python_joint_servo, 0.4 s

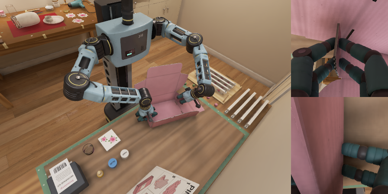R joints 95 47 -116 114 -95 60 -4, 425 -143 19, 5 13 -99, -34 -93 -14, 3, tips 19 -11 107, 19 9 105, -19 9 105, -19 -10 107. L joints 92 13 -116 56 -54 95 -54, 467 112 57, -53 1 -85, -2 -100 0, 0, tips 18 4 130, 19 -8 131, -19 -8 131, -19 4 129. Torso joints 619. Base. Camera 741 -486 782, -45 45 -77, 65 76 6
right.servo_j([1.662, 0.822, -2.027, 1.983, -1.665, 1.047, -0.062])
right.gripper.move(0.003)
right.move_thumb(0.019, -0.011, 0.107)
right.move_index(0.019, 0.009, 0.105)
right.move_middle(-0.019, 0.009, 0.105)
right.move_ring(-0.019, -0.010, 0.107)
left.servo_j([1.600, 0.227, -2.031, 0.979, -0.943, 1.663, -0.948])
left.gripper.move(0.000)
left.move_thumb(0.018, 0.004, 0.130)
left.move_index(0.019, -0.008, 0.131)
left.move_middle(-0.019, -0.008, 0.131)
left.move_ring(-0.019, 0.004, 0.129)
torso.move(0.619)
base.move(0.000, 0.000, 0.000)

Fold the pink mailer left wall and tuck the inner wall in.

right.servo_j([1.656, 0.811, -2.031, 1.974, -1.671, 1.048, -0.054])
right.gripper.move(0.000)
right.move_thumb(0.019, -0.001, 0.099)
right.move_index(0.019, -0.005, 0.093)
right.move_middle(-0.019, -0.005, 0.094)
right.move_ring(-0.019, 0.006, 0.092)
left.servo_j([1.595, 0.221, -2.032, 0.967, -0.943, 1.665, -0.952])
left.move_thumb(0.018, -0.021, 0.114)
left.move_index(0.020, 0.032, 0.097)
left.move_middle(-0.018, 0.028, 0.104)
left.move_ring(-0.018, -0.033, 0.093)
